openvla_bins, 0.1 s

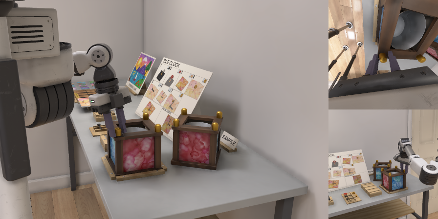R -137 63 1015, 19 95 24, 73 -30 62, 28. Base. Camera 504, 1 -96 -29

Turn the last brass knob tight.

128 128 128 129 115 135 65 128 128 128
